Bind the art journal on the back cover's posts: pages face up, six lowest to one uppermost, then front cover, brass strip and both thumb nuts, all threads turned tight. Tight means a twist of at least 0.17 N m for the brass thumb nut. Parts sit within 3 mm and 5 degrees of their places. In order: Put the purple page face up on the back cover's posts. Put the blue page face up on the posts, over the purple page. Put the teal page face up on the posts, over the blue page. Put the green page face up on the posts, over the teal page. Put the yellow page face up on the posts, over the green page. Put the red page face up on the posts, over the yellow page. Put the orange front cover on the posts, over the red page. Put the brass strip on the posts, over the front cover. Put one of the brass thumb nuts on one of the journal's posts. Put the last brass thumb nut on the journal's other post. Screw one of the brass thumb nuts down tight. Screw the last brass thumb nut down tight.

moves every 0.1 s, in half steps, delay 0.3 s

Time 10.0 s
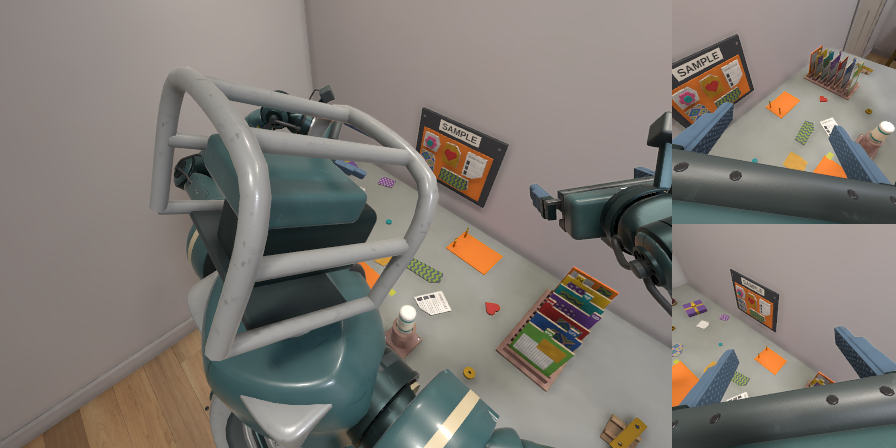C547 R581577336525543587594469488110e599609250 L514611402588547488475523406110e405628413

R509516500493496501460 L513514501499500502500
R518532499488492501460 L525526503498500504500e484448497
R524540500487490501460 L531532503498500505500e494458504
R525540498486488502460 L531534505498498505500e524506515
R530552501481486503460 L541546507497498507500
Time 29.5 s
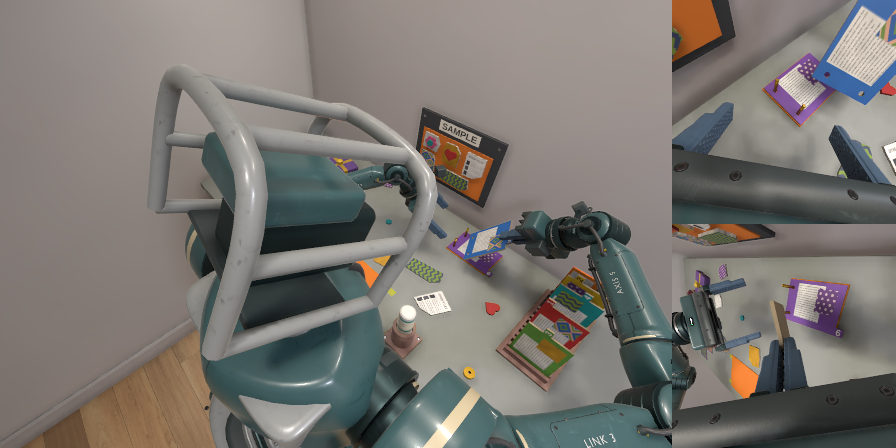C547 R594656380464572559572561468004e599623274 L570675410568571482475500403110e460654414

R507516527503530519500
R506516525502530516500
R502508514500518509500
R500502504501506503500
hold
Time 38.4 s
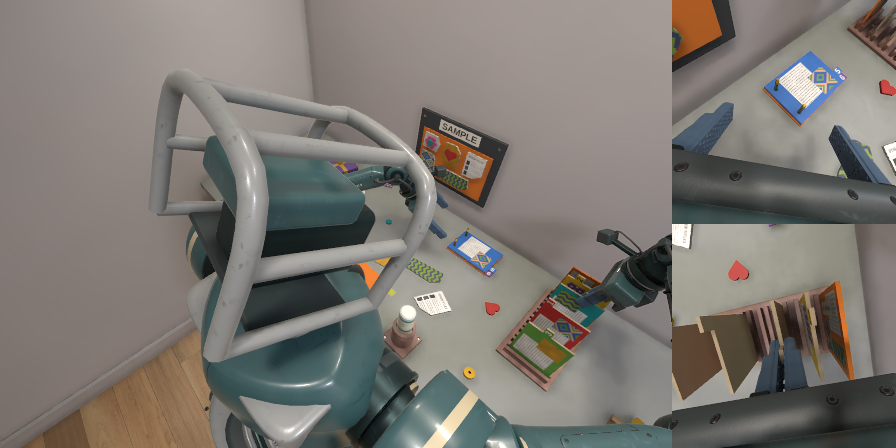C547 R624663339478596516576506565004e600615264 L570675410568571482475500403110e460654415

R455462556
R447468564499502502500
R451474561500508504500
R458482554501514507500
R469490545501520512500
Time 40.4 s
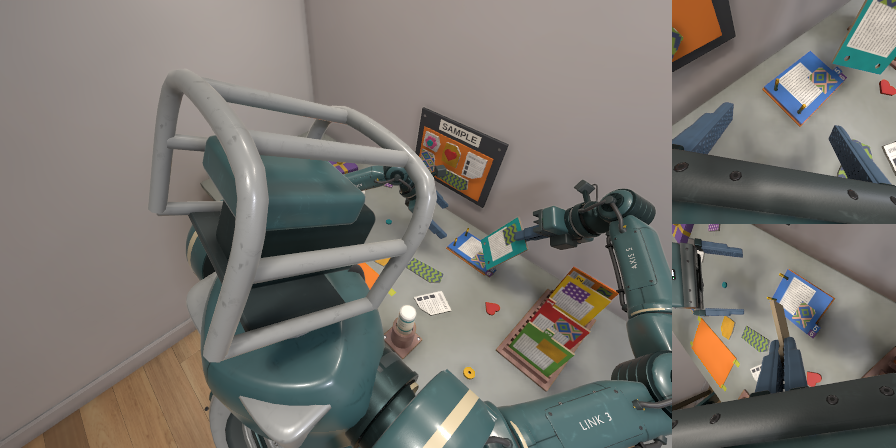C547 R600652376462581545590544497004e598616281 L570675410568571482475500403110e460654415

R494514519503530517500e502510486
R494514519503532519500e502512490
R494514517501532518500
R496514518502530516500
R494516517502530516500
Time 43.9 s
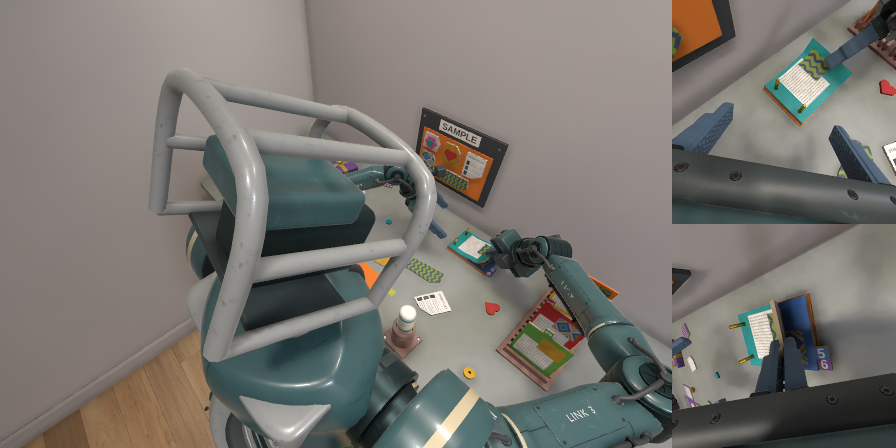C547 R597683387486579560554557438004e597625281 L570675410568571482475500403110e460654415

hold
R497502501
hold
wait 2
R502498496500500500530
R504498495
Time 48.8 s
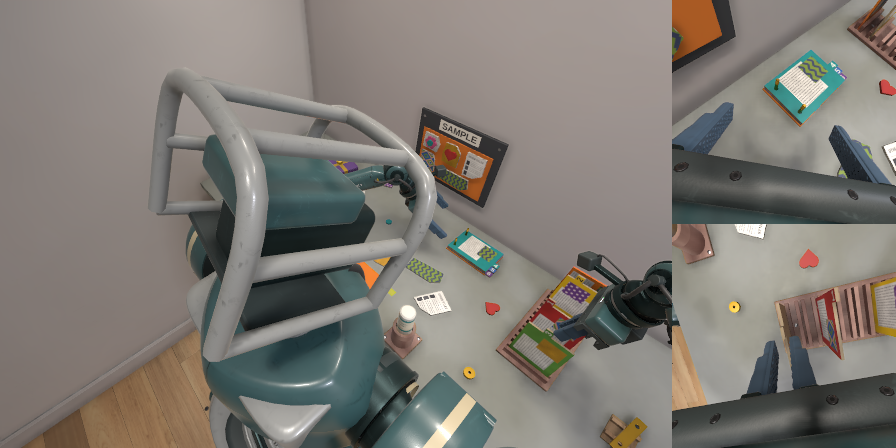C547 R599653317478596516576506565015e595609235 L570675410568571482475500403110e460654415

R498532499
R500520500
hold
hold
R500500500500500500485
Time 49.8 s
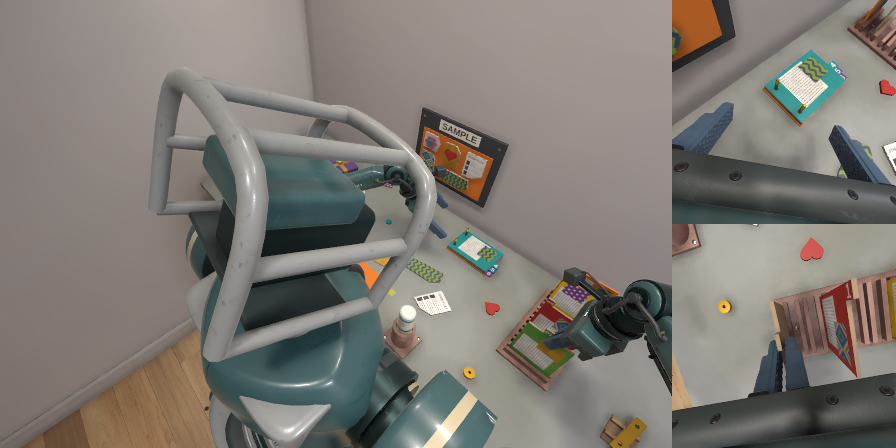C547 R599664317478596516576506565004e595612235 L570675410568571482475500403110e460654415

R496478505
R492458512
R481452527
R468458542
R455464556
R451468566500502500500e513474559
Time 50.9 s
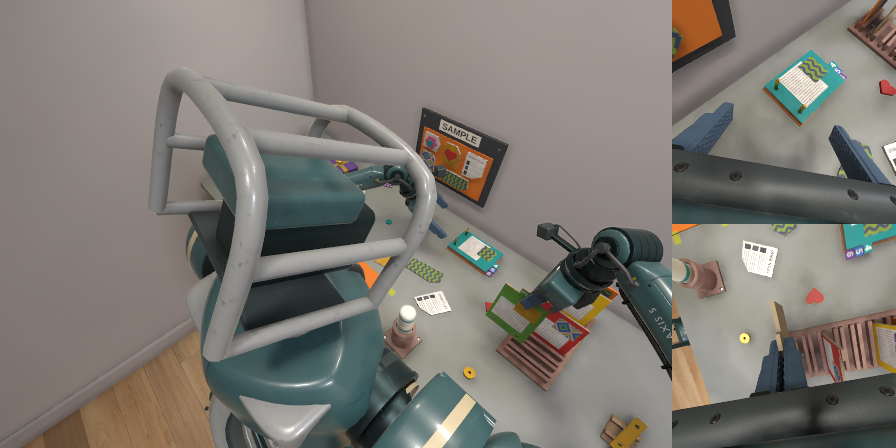C547 R586649333478596516578507563004e598605250 L570675410568571482475500403110e460654415

R509504544503530517500
R512506543502532516500
R511506544502532516500
R511504544503532519500
R510506542503530519500
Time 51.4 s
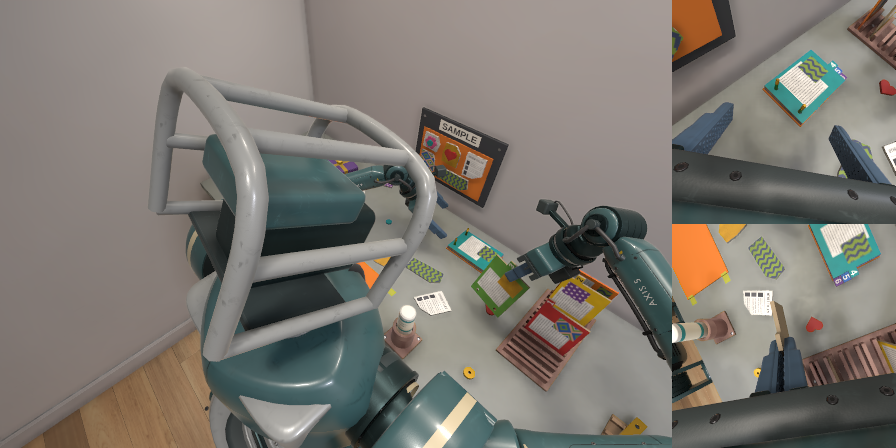C547 R585648347469592524588518543004e599606259 L570675410568571482475500403110e460654414

R511508540502530516500
R511506540502532516500
R511508540502532516500
R511510538503532517500
R510510537503530517500e500506511
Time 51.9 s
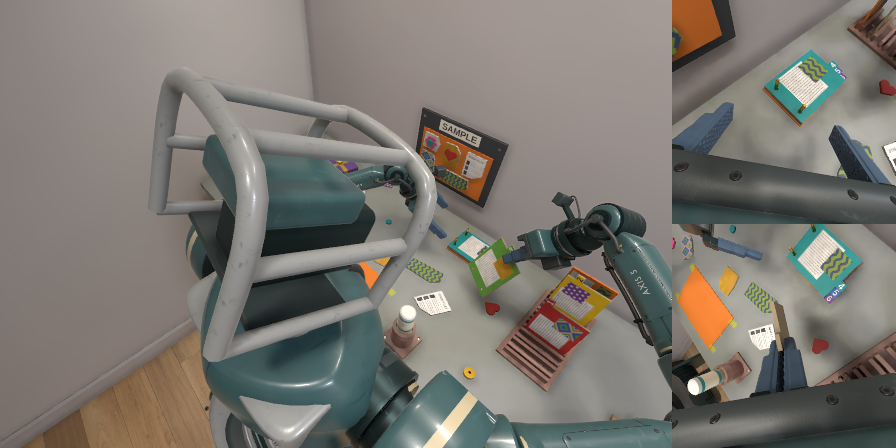C547 R588650359463586535593534516004e600609265 L570675410568571482475500403110e460654415

R510510535501530518500
R510510535501532518500
R510512535502532516500
R511514534502532516500
R509514533503532517500
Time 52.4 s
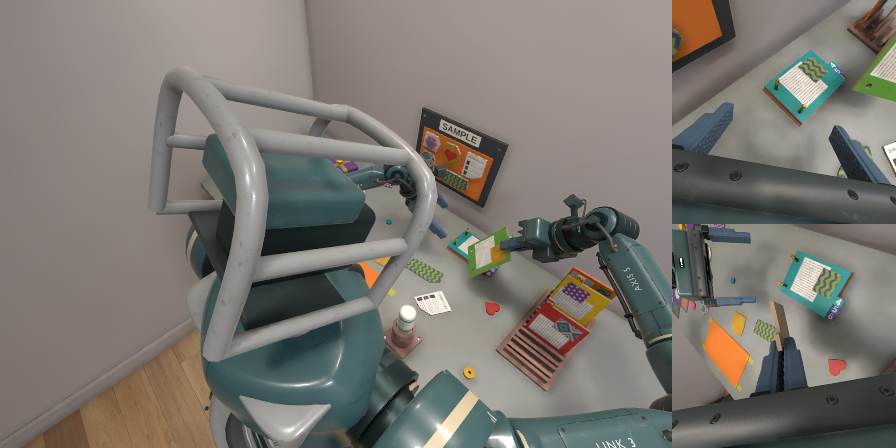C547 R590653370461579548587549489004e600612269 L570675410568571482475500403110e460654414

R510514531503530517500
R510516531501530518500
R510516531501532518500
R510516531503532517500
R511516529503532517500
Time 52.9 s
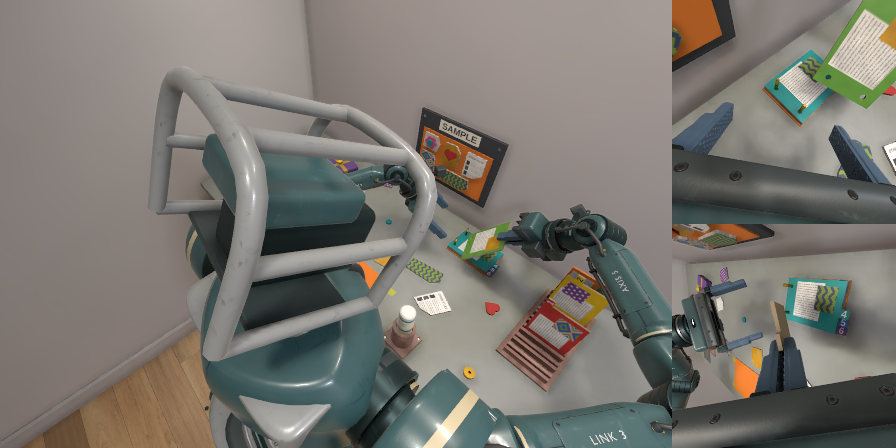C547 R593656379465572560570562466004e599615272 L570675410568571482475500403110e460654414

R510514526502528516500
R506508516500516509500
hold
R500500500500502500500
R500498500
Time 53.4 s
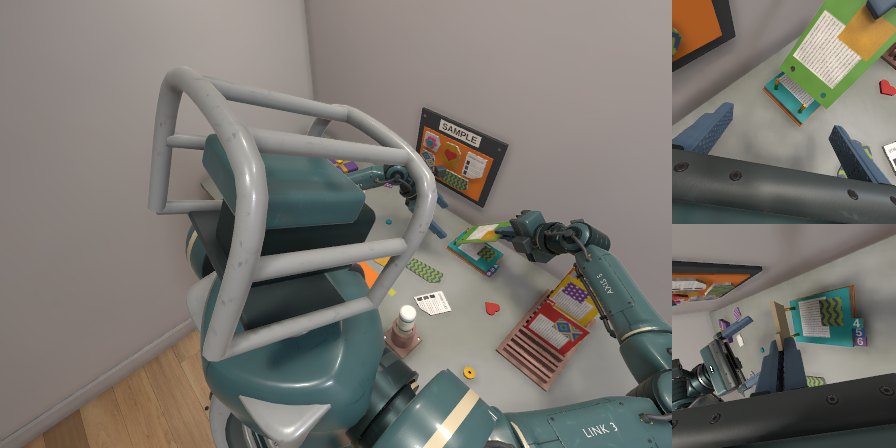C547 R596660388473565571546573450004e599618275 L570675410568571482475500403110e460654414

hold
hold
hold
R491508509
R485514519503500499500
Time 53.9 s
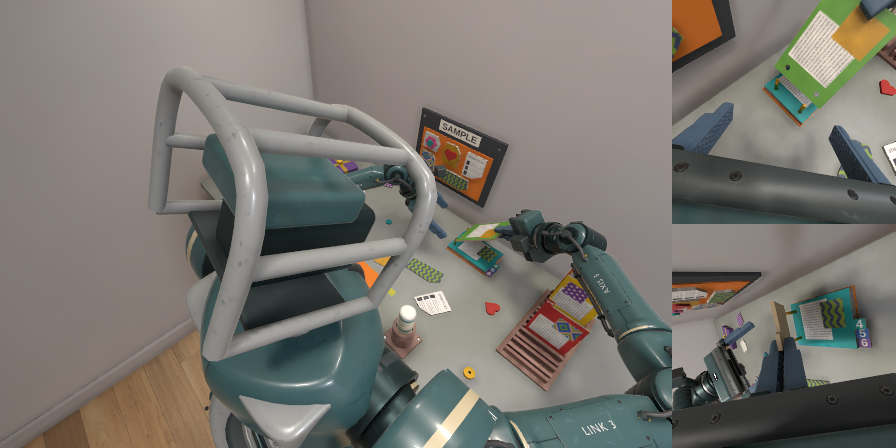C547 R596661388474565571544574449004e599618275 L570675410568571482475500403110e460654414

R485516518
R491516509
R499516502
R503516497
R505516494
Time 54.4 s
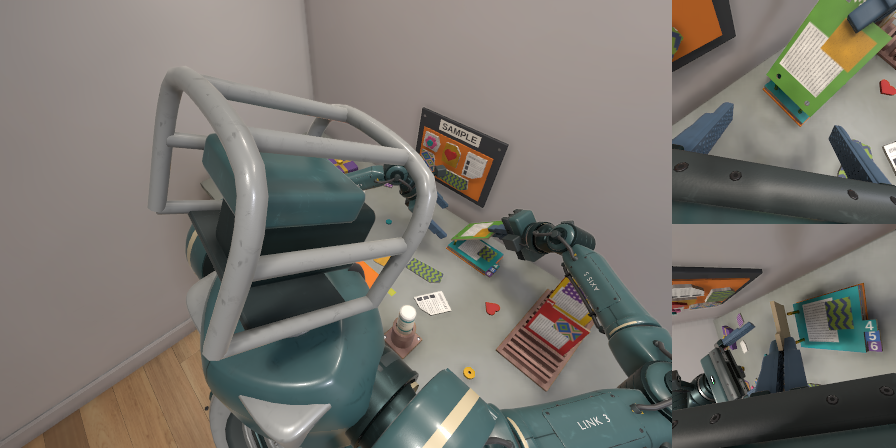C547 R594663391474564572544574449004e599619277 L570675410568571482475500403110e460654414

R509516491
R509518491
R507518490
R506520492
R506520492499500497500
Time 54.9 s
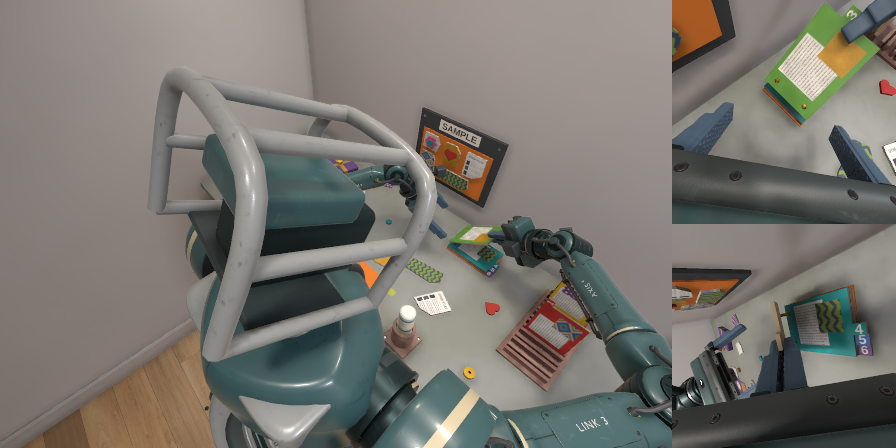C547 R595668390474564572544574450004e598621277 L570675410568571482475500403110e460654414

R506524492495500496500
R505526494494500495500
R503528497488500492500
R503530499483500488500
R499530502481500485500
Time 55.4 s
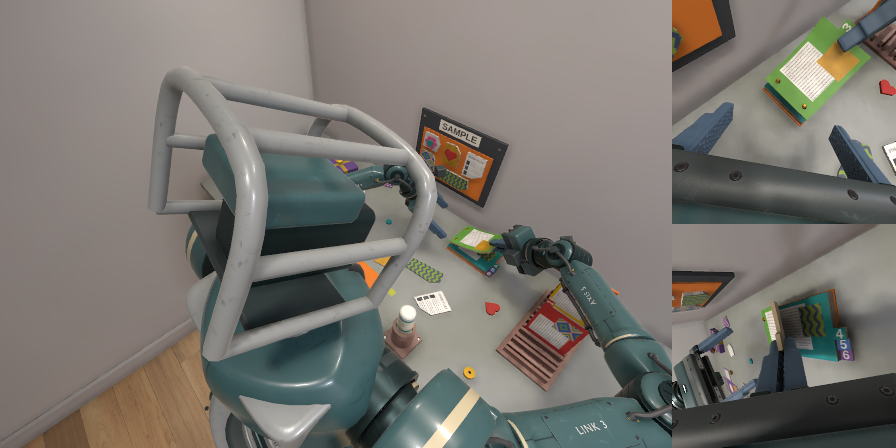C547 R597674388476566571546572448004e598624275 L570675410568571482475500403110e460654414

R497530501481500483500e495472535
R497518501490500489500e496478523
R499506502
R500500500
hold
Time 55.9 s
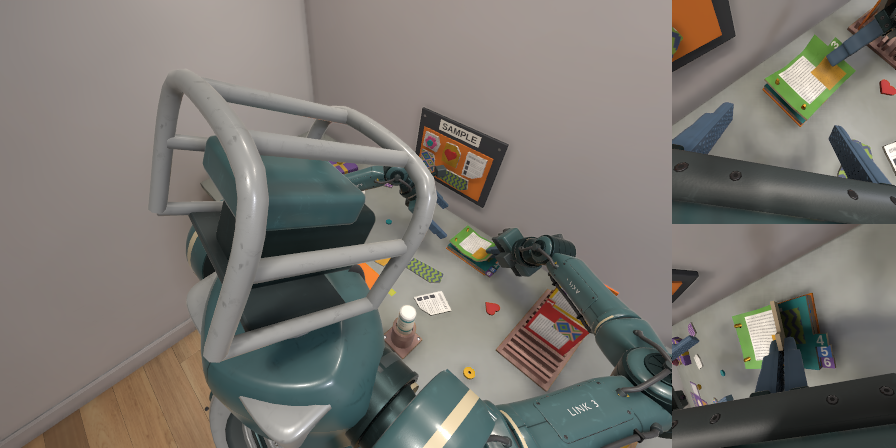C547 R597682388485578560554558438004e598619282 L570675410568571482475500403110e460655415

hold
R500492500
R503488499
R503490499
hold
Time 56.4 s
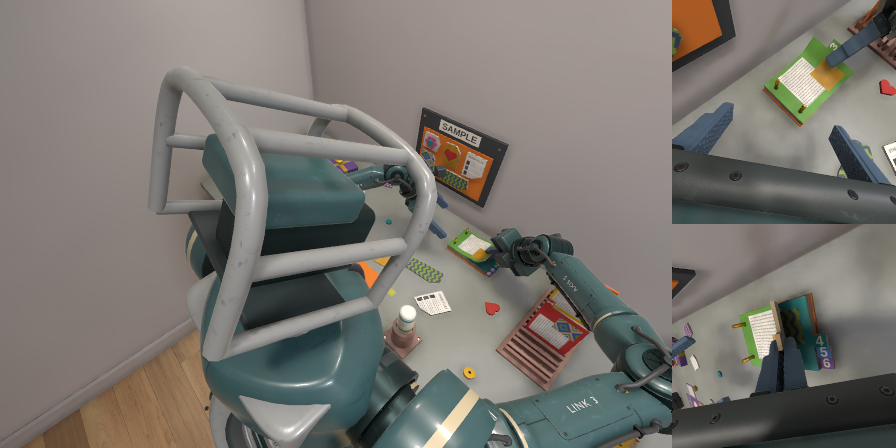C547 R597682388485579560554557438004e597618283 L570675410568571482475500403110e460654414

hold
R500500500498500499500
hold
hold
hold
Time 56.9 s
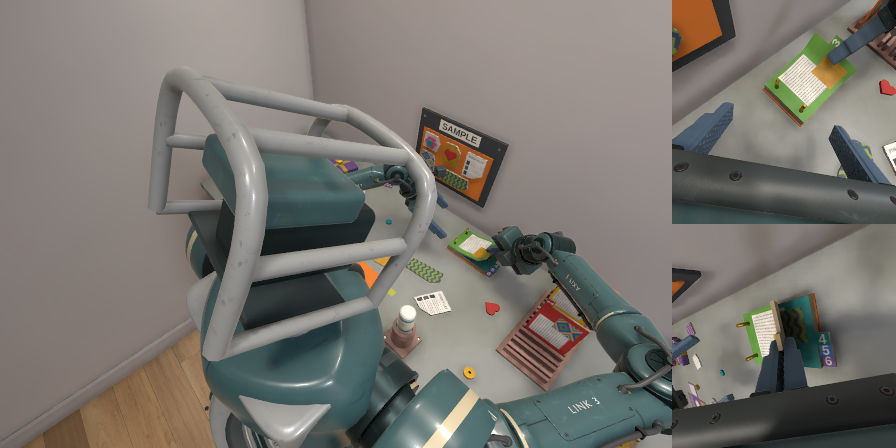C547 R597680388485579560554557438004e597617282 L570675410568571482475500403110e460654414

hold
R503500499
hold
hold
hold
R503504497500500500530
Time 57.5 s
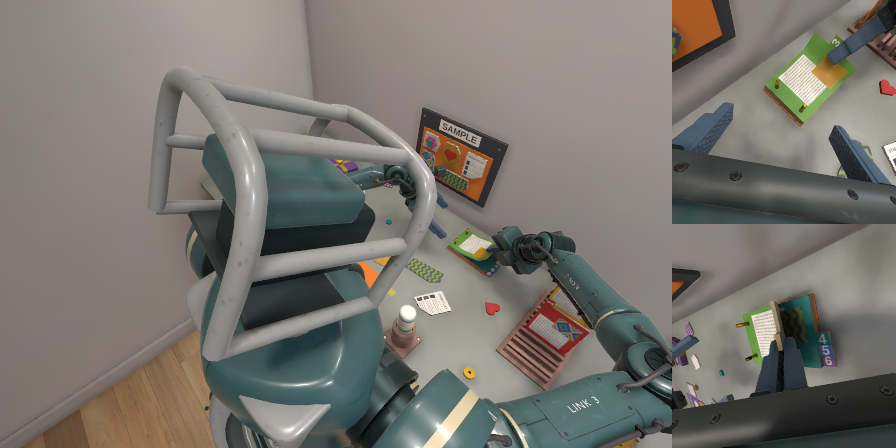C547 R597680388485579560554557438004e597617283 L570675410568571482475500403110e460654414

R505508494
hold
hold
hold
hold
hold
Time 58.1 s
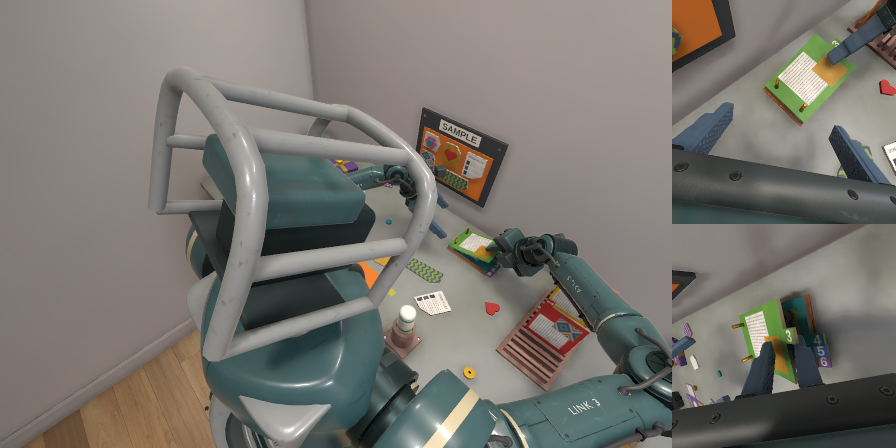C547 R598681387485579560554557438027e598618282 L570675410568571482475500403110e460654414

hold
R509498491489500491500
R518494480478498481500
R520484476479492479500
R520476476484486482481
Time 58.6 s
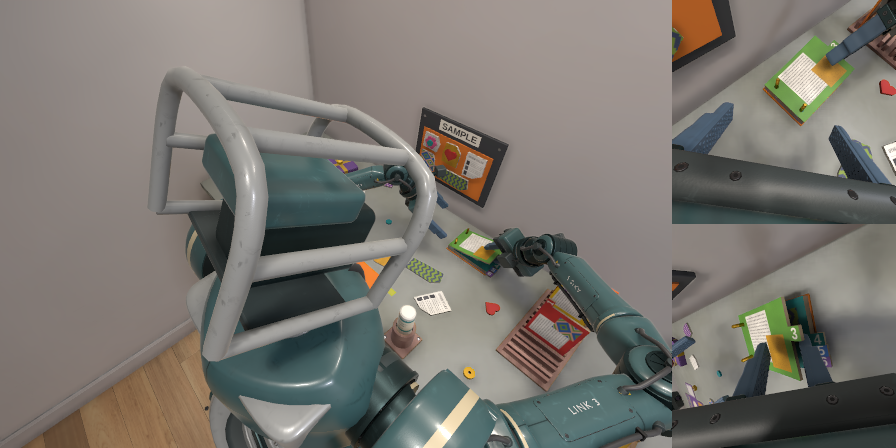C547 R598681387485579560554557438034e598618282 L570675410568571482475500403110e460654414

R517464477491478487500
R516456479494470489500
R515450481498466490500
R515450482499466493500
R514450480499464493500
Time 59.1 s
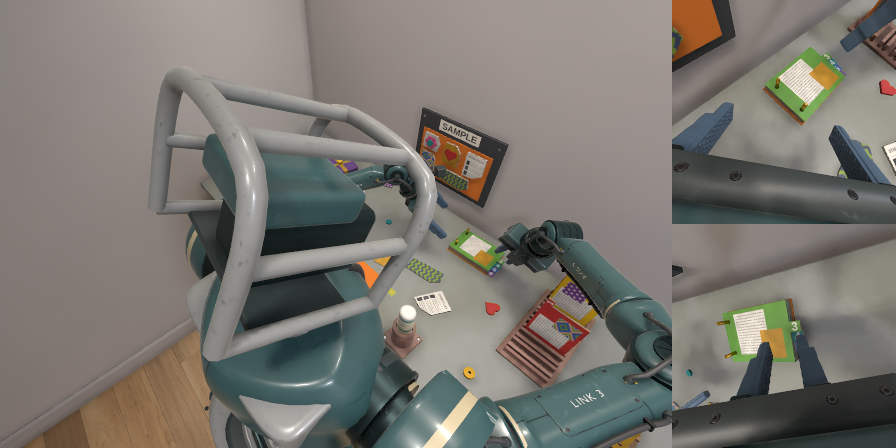C547 R602677381494588546567538436028e597610283 L570675410568571482475500403110e460654414

R514454478499464493500
R517460477499464493500
R520462476499464493500
R520468474500466491500
R522472470500466491500
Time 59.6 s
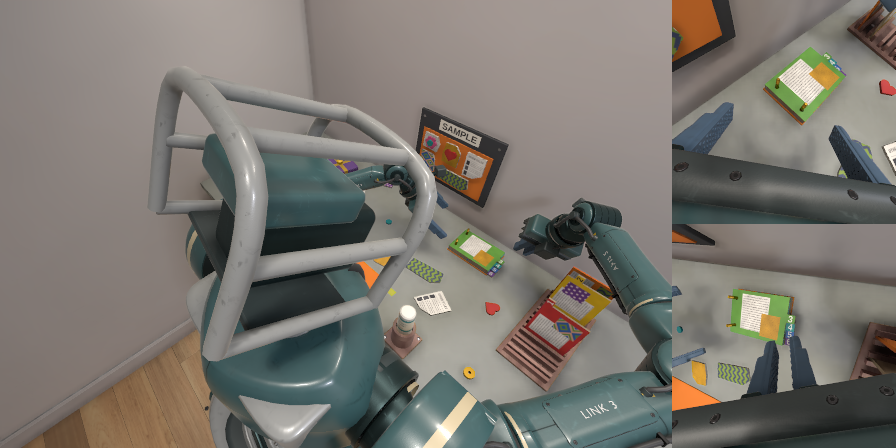C547 R607662375487590541588529463015e598606279 L570675410568571482475500403110e460654414

R525476469497464492500
R526482468497464492500
R526486468499464493500
R529486465500464491500
R529488465500464491500
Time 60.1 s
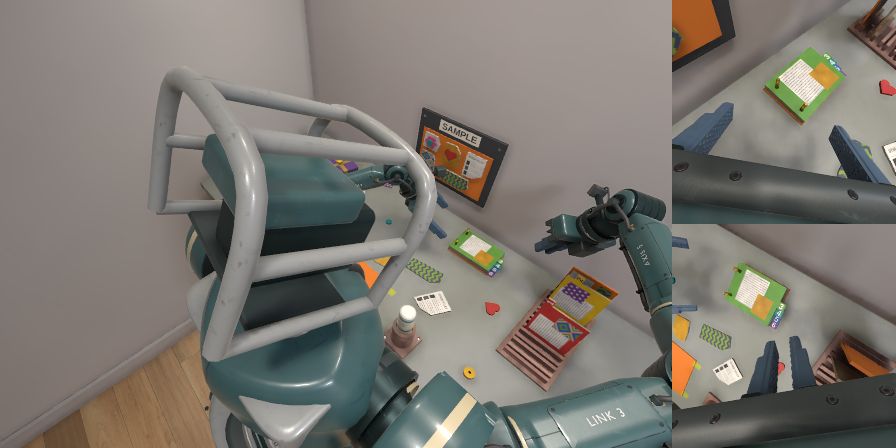C547 R613654367482592535597522495015e598605278 L570675410568571482475500403110e460654414

R528490467499466493500
R528494467499464493500
R529496465500464491500
R528502462498464490500
R531506461497464492500
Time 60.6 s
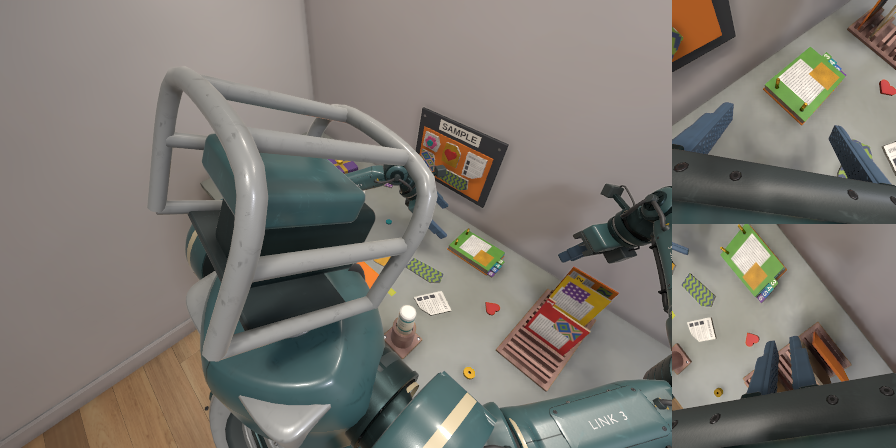C547 R621650358478594527595514528015e598604277 L570675410568571482475500403110e460654414

R531512461499464493500
R529514465499468493500
R519510478498480495500
hold
hold
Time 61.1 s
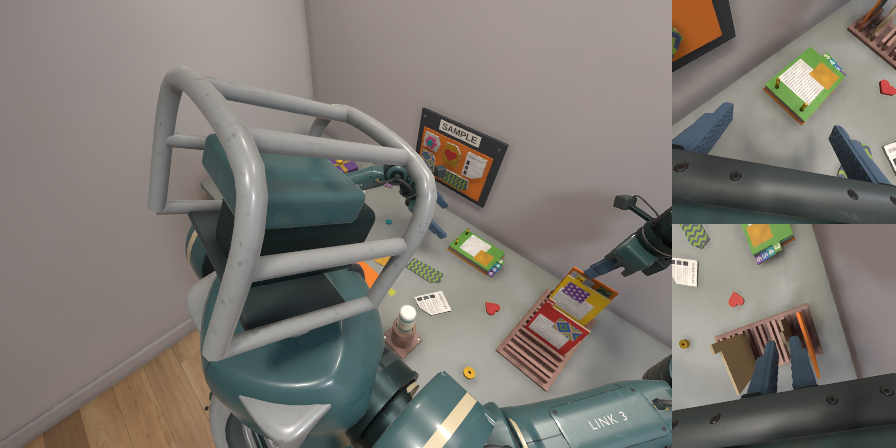C547 R629651348478596518581508558015e598605276 L570675410568571482475500403110e460654414

hold
R498514499
R498528499
R499536497
R499534497
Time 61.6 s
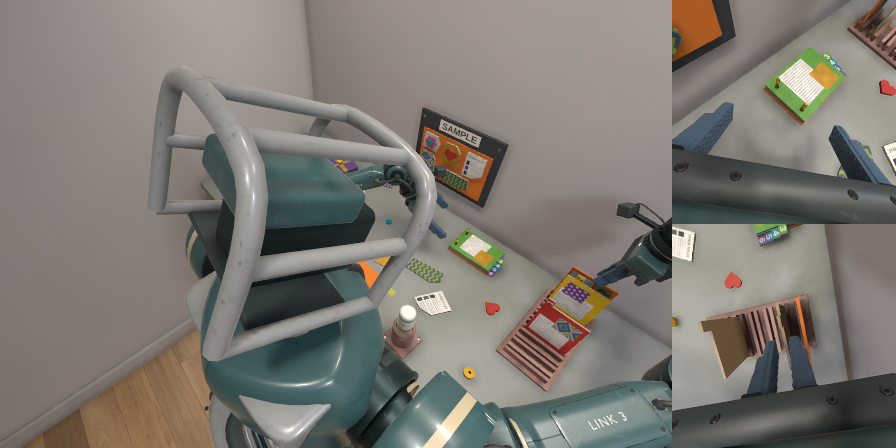C547 R631652345479596515576506565015e598605277 L570675410568571482475500403110e460654414

R499534497e501506494
R501532498
R500518500
hold
hold
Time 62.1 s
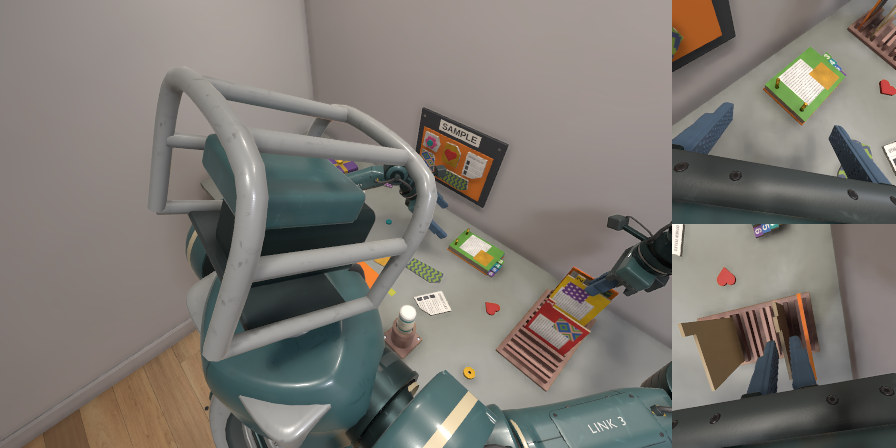C547 R631661345479596515576506565015e599608275 L570675410568571482475500403110e460654414

R500500500500500500485
hold
hold
hold
hold
hold
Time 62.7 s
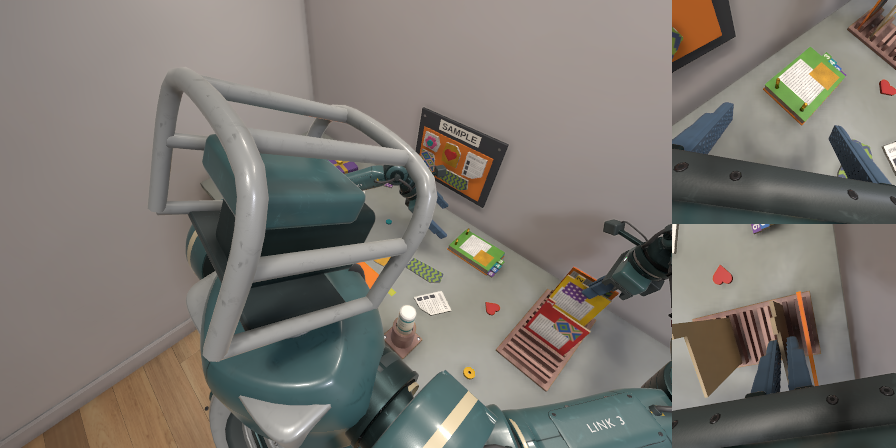C547 R631663345479596516576506565005e599609275 L570675410568571482475500403110e460654415

R498480504
R493458510
R480452526
R468458541
R456464555
R447468564502502501500
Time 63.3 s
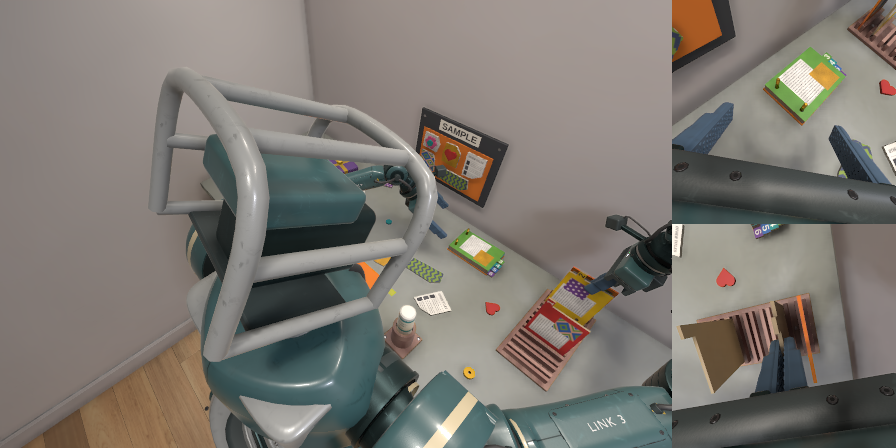C547 R630659345479596516576506565003e599607276 L570675410568571482475500403110e460654414

R449474560502508505500
R456480553501514507500
R466490542501518512500
R474496534502524514500
R480502526502528516500
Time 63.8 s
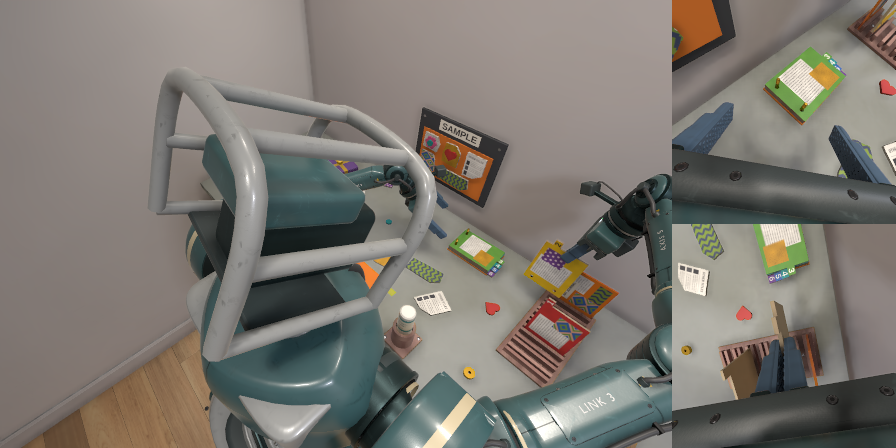C547 R618649360478596517577507563003e596603284 L570675410568571482475500403110e460654415

R481504522502530516500
R484504521502530516500
R484504521501530518500
R484506521501530518500
R485506519501530518500
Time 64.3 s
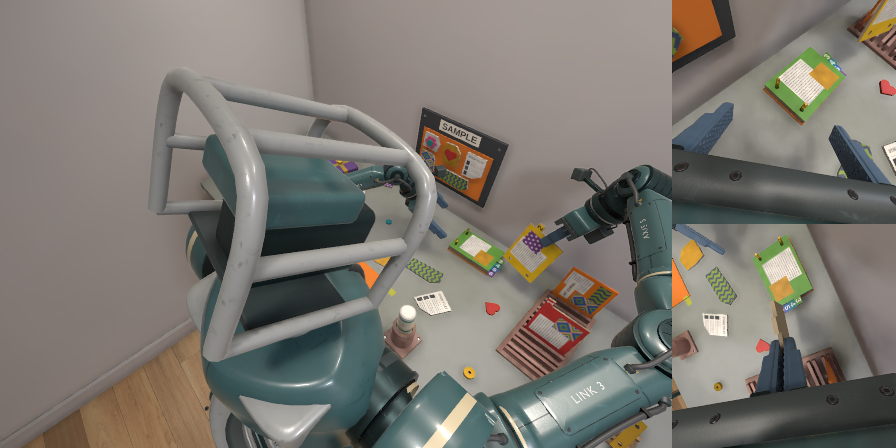C547 R611648369470592524588517544003e595604288 L570675410568571482475500403110e460654414

R485506518503530517500
R487508518503530517500
R487508518501530518500
R486508520501532518500
R487510518501532518500
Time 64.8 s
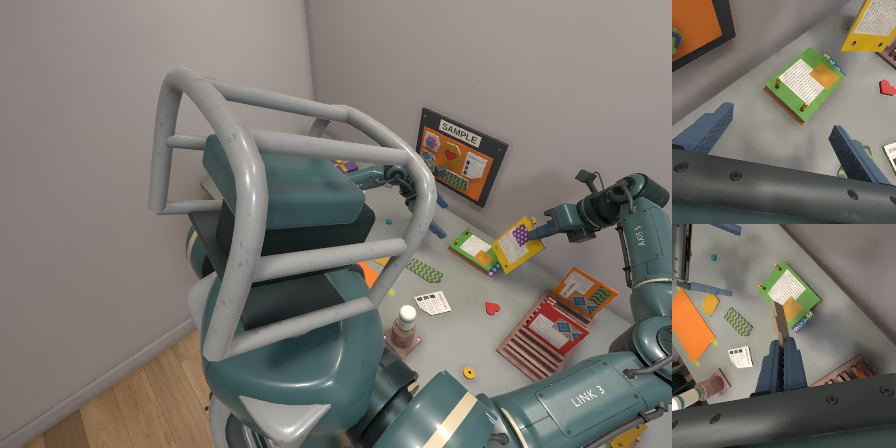C547 R606650374463586535593533517003e596607287 L570675410568571482475500403110e460654415

R490510517501530518500e503502488
R490512517503530517500e506504487
R488512517502530516500
R489514515501530518500
R491514516501530518500
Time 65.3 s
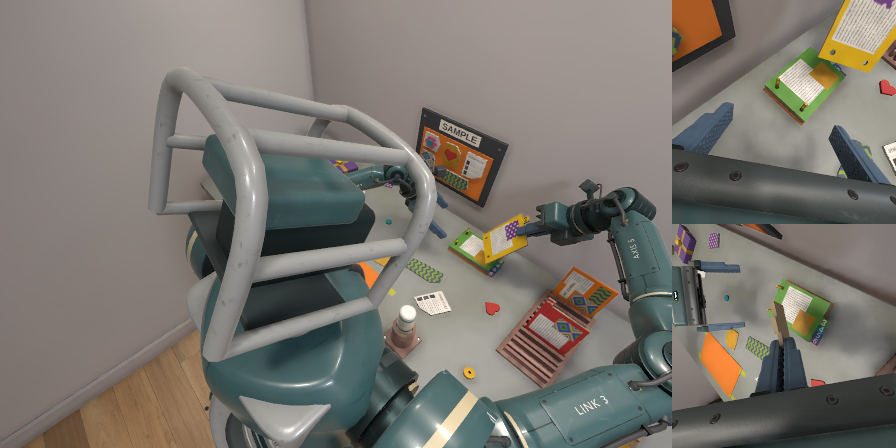C547 R603652380461579547587549490003e597610284 L570675410568571482475500403110e460654414

R493514516502530516500
R493514516502530516500
R492516514501532518500
R492516514501532518500
R493516515503530517500
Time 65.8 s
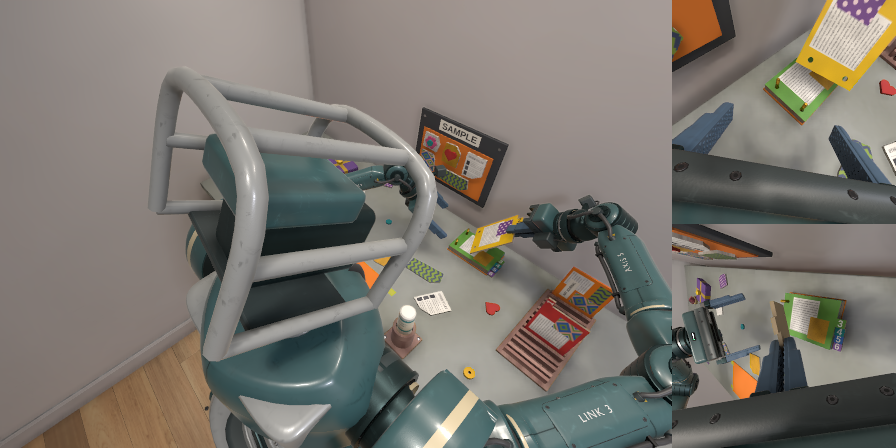C547 R600656384464572559572562468003e598613280 L570675410568571482475500403110e460654414

R493514515502528516500
R496508509500518511500
hold
hold
R490508507
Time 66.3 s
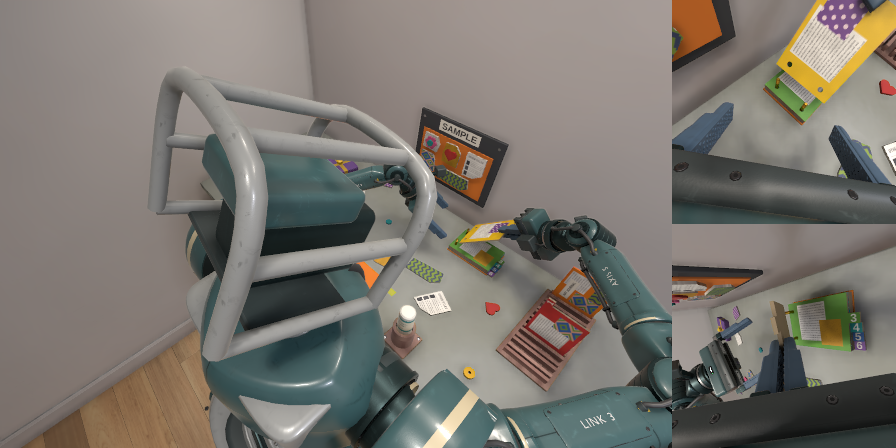C547 R598660388471566569548573451003e599615277 L570675410568571482475500403110e460654414

R482514516501500498500
R483516514
R490514508
R497514503
R501516498
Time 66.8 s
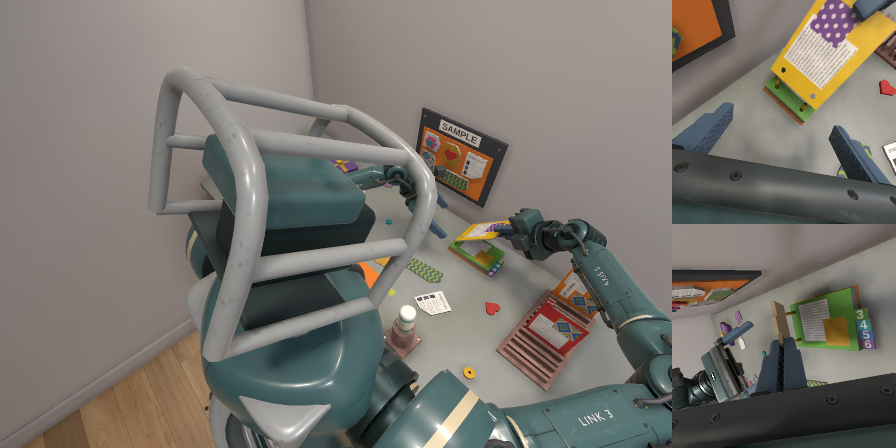C547 R596662390472566570546573450003e598615278 L570675410568571482475500403110e460654414

R505516494
R508516493
R509516491
R509518491
R509520491
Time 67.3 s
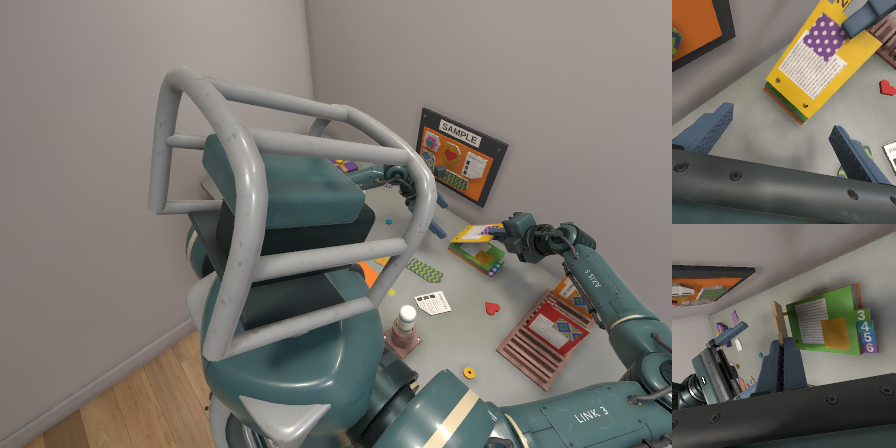C547 R595666391472566570546573450003e598617279 L570675410568571482475500403110e460654414

R508520493
R508520493499500497500
R505522494495500496500
R504526495491500491500
R503528499486500487500
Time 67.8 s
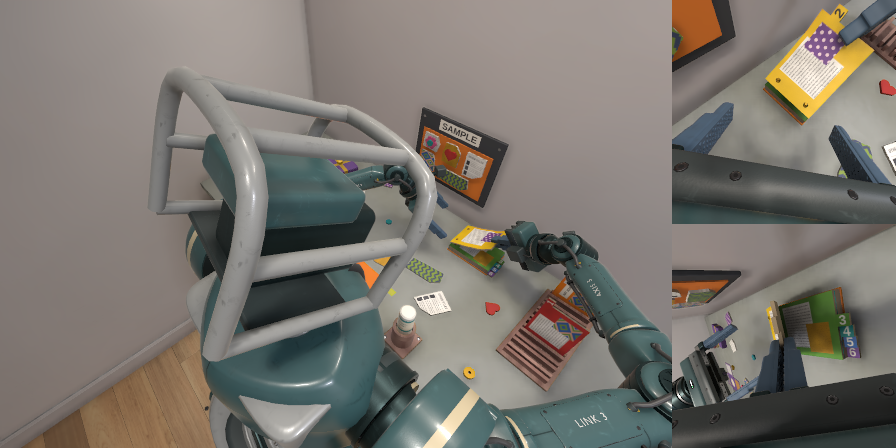C547 R597671388472565570546573450003e598620277 L570675410568571482475500403110e460654414

R500530500481500483500
R499530502478500481500
R500518500486500487500
R500506500495500496500
hold
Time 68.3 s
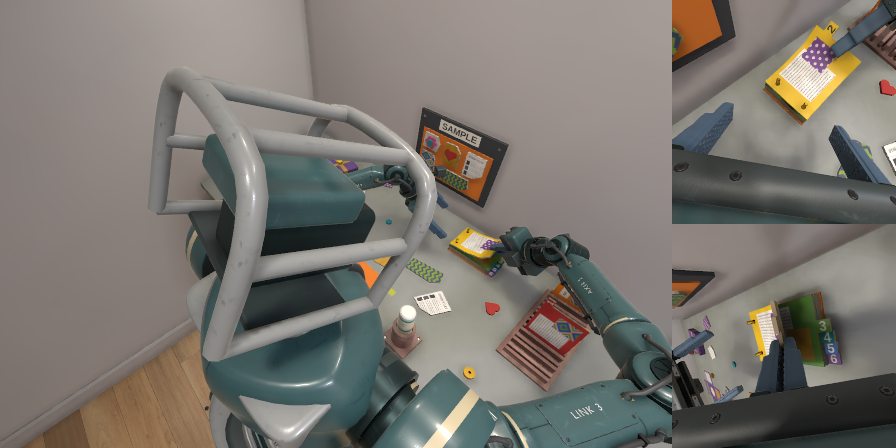C547 R598679387479575563553563443003e598618281 L570675410568571482475500403110e460654414

hold
R502498496500500500530
R505496494
hold
hold
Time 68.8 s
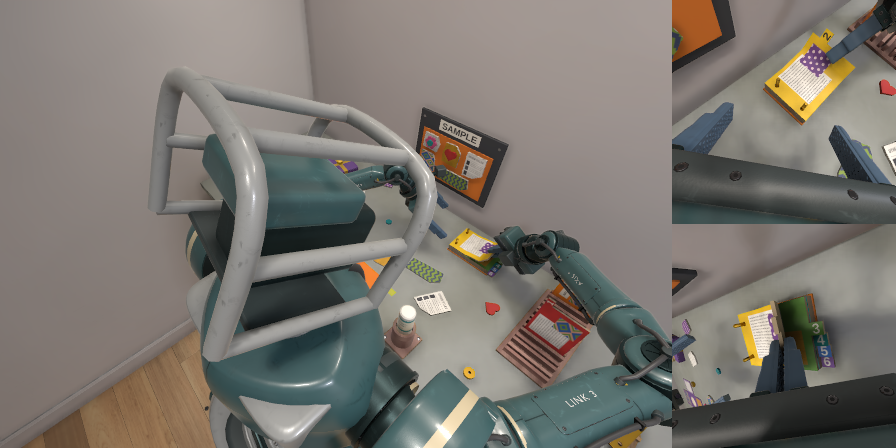C547 R598681388483579558556556439003e597615284 L570675410568571482475500403110e460654414

hold
R500500500
hold
hold
hold
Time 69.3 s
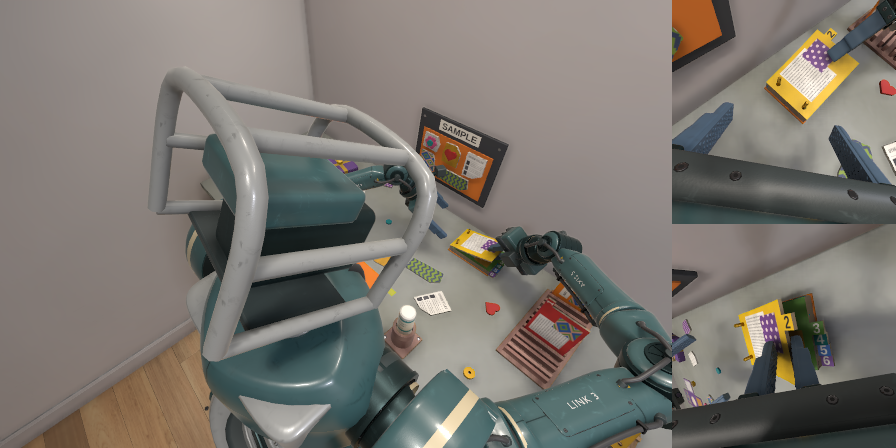C547 R599681387483579558556556439022e597615283 L570675410568571482475500403110e460654414

hold
R509498491489500491500
R516494479478498481500
R518486475479492479500
R517478472484486482481
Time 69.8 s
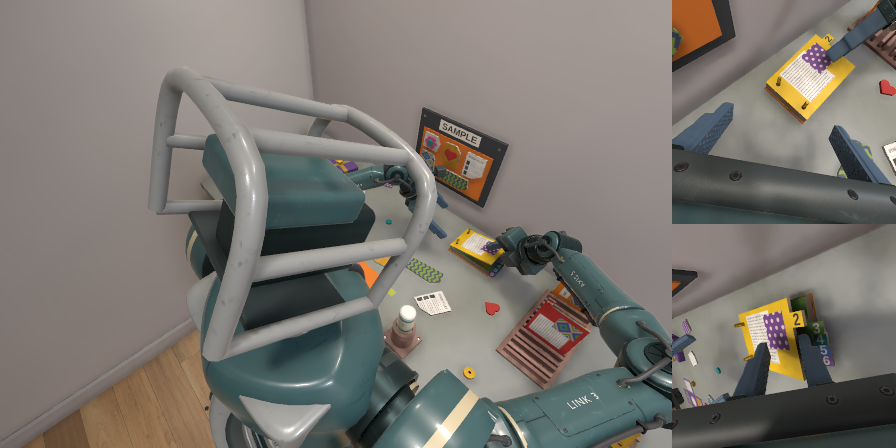C547 R599681387483579558556556439033e597615283 L570675410568571482475500403110e460654414

R511466472491478485500
R506456472494472489500e501470483
R503452473498468490500
R503452473499466493500
R503452469499464493500
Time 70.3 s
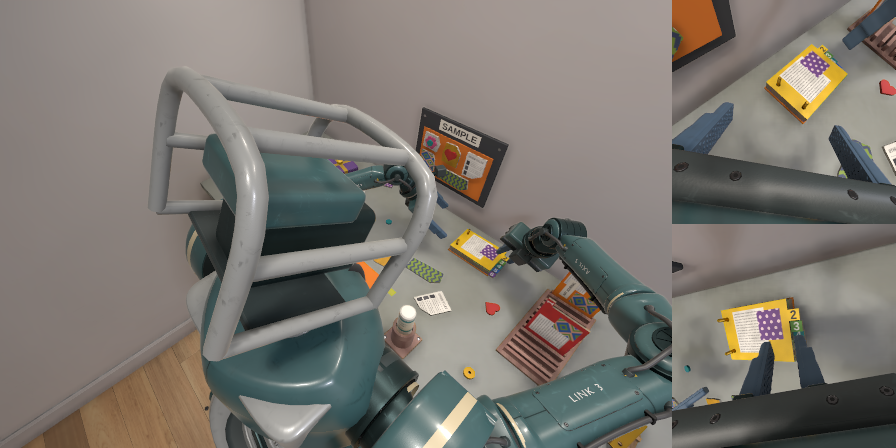C547 R603675380493589545571536439020e596606284 L570675410568571482475500403110e460654414

R504454467499464493500
R503460464499466493500
R502464461499466493500
R501468459499466493500
R503472455499464493500
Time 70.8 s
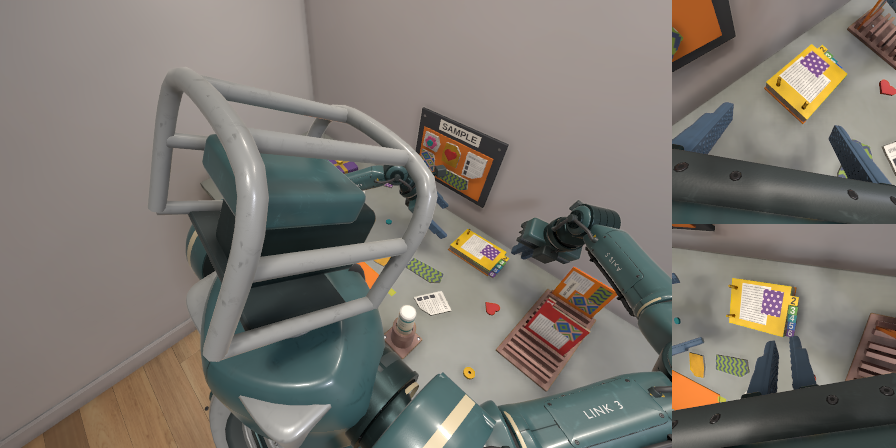C547 R604662372487591540589529465014e597601277 L570675410568571482475500403110e460654414

R502478452499464493500
R503480451499466493500
R502484446499466493500
R501488444499466493500
R501488444499464493500
